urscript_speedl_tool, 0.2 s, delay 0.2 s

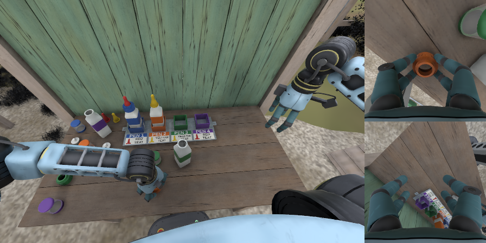R 328 374 306, -1 100 0, -49 0 -87, 67, tips 19 -42 131, 19 42 131, -19 42 131, -19 -42 131. L -107 572 131, 0 100 0, 57 0 82, 31, tips 19 24 130, 19 -24 131, -19 -24 130, -19 24 131. Base. Camera 614, 0 79 61, 100 0 0

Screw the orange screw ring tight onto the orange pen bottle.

speedl(in_tool([0.000, 0.000, 0.000, 0.00, 0.00, 0.00]), a=5) # right
rq_move(99) # right
set_thumb([0.000, 0.000, 0.000]) # right
set_index([0.000, 0.000, 0.000]) # right
set_middle([0.000, 0.000, 0.000]) # right
set_ring([0.000, 0.000, 0.000]) # right
speedl(in_tool([0.071, 0.188, -0.161, 0.01, 0.00, -1.74]), a=5) # left
rq_move(218) # left
set_thumb([0.000, 0.000, 0.000]) # left
set_index([0.000, 0.000, 0.000]) # left
set_middle([0.000, 0.000, 0.000]) # left
set_ring([0.000, 0.000, 0.000]) # left
set_base([0.000, 0.000, 0.00])
